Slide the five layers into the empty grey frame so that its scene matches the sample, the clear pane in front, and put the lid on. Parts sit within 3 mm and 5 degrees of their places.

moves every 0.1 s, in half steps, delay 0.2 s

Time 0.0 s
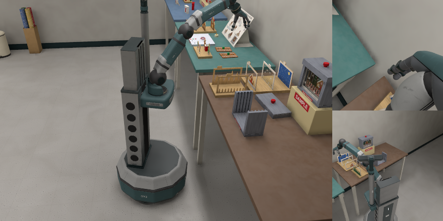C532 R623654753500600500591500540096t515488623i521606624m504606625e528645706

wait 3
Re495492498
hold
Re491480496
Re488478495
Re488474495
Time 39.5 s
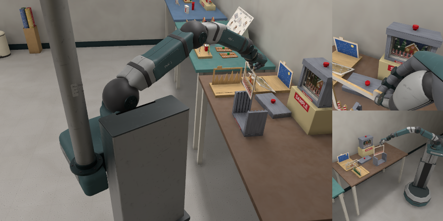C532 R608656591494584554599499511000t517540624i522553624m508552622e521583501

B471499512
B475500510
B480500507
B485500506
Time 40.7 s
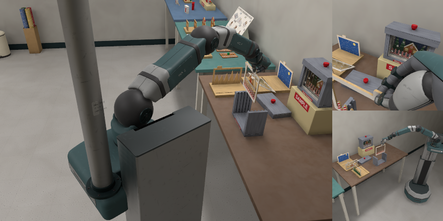C532 R608658584491585552598499519000t517540624i522553624m508552622e527584489

R498532502498498500500
R500520500
hold
R500500498
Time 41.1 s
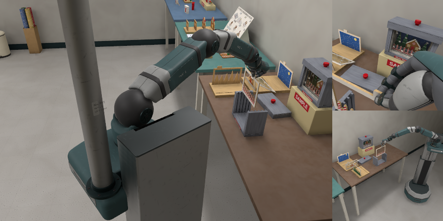C532 R608663584491586551598499520000t517540624i522553624m508552622e528587490

hold
hold
R500504500
R500510500
R500512500
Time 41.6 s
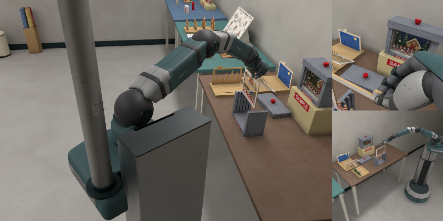C532 R608664584491586551598499520000t517540624i522553624m508552622e528587490

R500510500
R500508502
R500506502
R498508502
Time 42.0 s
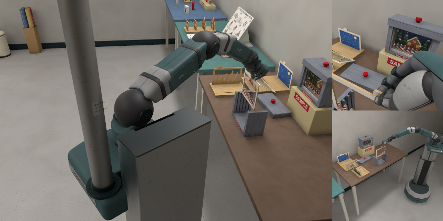C532 R608666584491586551598499520000t517540624i522553624m508552622e528588491

R498510500
R496516498502500498500
R496520496
R496514496502500498500
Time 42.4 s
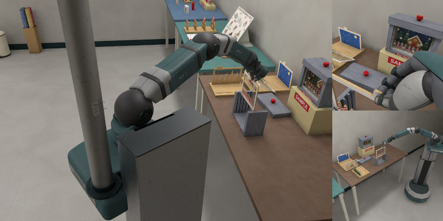C532 R607669584491585552598498520000t517540624i522553624m508552622e528589491

hold
hold
hold
R498508496502500498500
